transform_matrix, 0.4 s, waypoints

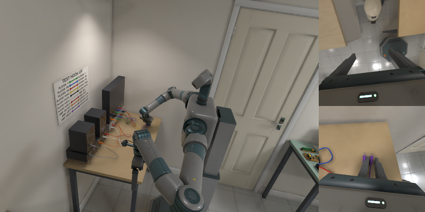R 444 -543 817, -15 -53 -83, -96 27 0, 20. L 333 420 1116, 0 0 -100, 0 -100 0, 128. Base. Camera 209 1126 1918, 8 -88 -46, -98 -16 13
right matrix: -0.224 -0.963 -0.151 0.444 -0.803 0.271 -0.532 -0.543 0.553 0.002 -0.833 0.817; gripper: 0.020
left matrix: 1.000 0.001 -0.002 0.333 0.001 -1.000 -0.001 0.420 -0.002 0.001 -1.000 1.116; gripper: 0.128
base: 0.000 0.000 0.000

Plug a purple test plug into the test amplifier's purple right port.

right matrix: -0.225 -0.963 -0.151 0.444 -0.803 0.270 -0.532 -0.543 0.552 0.001 -0.834 0.817; gripper: 0.000
left matrix: 1.000 0.001 -0.002 0.332 0.001 -1.000 0.000 0.420 -0.002 0.000 -1.000 1.116
